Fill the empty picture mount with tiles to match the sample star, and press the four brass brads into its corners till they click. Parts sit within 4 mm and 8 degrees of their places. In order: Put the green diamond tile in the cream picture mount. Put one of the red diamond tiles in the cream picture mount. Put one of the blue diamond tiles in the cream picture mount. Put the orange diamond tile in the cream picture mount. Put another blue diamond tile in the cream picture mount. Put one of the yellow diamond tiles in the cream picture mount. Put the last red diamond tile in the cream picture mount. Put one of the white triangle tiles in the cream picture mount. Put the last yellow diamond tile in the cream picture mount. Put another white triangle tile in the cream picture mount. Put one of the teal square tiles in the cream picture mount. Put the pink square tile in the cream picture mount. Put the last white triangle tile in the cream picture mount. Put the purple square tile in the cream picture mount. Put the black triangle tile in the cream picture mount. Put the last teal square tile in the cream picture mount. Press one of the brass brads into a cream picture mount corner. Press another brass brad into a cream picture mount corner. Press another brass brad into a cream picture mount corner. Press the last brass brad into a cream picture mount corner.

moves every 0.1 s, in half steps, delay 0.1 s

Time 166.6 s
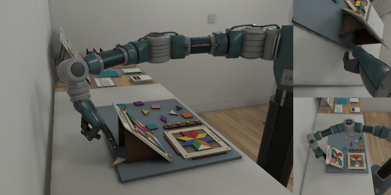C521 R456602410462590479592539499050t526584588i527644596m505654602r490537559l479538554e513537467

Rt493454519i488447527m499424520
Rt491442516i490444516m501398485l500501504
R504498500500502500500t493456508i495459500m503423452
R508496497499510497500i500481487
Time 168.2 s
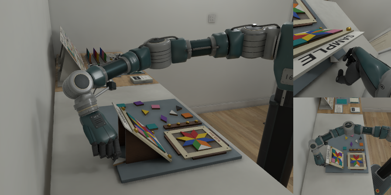C521 R477607401503599513566508425018t517524606i517570608m507543574r490540566l479539560e514542466

R532510512498518487500
R519504512
R509500505499502497500
hold
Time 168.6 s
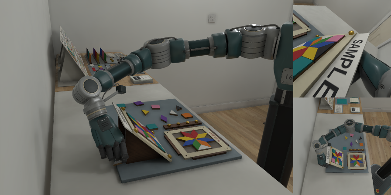C521 R484610402514598511555501416018t517524606i517570608m507543574r490540566l479539560e514543474

hold
R499504502499508502500
R495508504499514502500
R498510508500516500500
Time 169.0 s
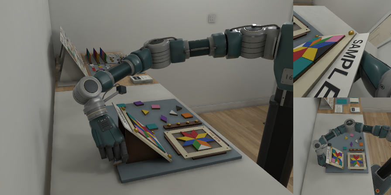C521 R484610402515598510554501416018t517524606i517570608m507543574r490540566l479539560e514543474

R503512506500516500500
R506514505e502498510
R509514505499504502500
hold
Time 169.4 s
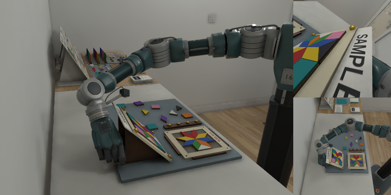C521 R483613403516598509544501410018t517524606i517570608m507543574r490540566l479539560e514543478

hold
R502498501
hold
Rt500502500i500497500
Rt501505500i501495500
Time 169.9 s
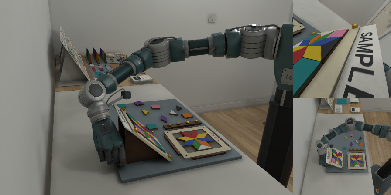C521 R484615404515598508543501410018t517524606i517570608m507543574r490540566l479539560e514543479

Ri501495500
Ri500495500
Ri500495500
Rt499498500i500499499
